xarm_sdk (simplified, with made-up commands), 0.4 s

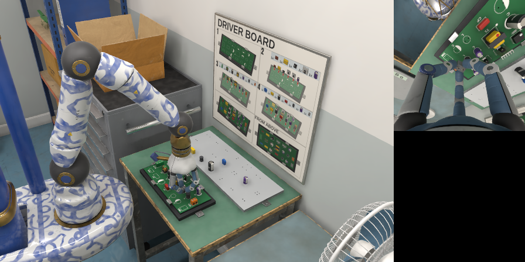R 387 -59 71, 1 1 -100, 91 42 1, 14, tips 0 -14 146, 14 7 146, -13 7 146. Base. Camera 92 -901 879, 32 77 -55, 92 -38 -1
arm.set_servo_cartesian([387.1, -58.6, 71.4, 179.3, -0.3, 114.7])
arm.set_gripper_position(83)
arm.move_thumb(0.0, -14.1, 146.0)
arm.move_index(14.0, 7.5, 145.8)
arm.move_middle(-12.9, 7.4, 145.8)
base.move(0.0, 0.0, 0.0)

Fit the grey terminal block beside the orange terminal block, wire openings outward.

arm.set_servo_cartesian([375.6, -88.6, 41.1, 179.6, 0.2, 100.5])
arm.set_gripper_position(4)
arm.move_thumb(0.0, -12.1, 145.1)
arm.move_index(10.1, 6.2, 144.0)
arm.move_middle(-9.4, 5.9, 144.2)
base.move(0.0, 0.1, 0.0)
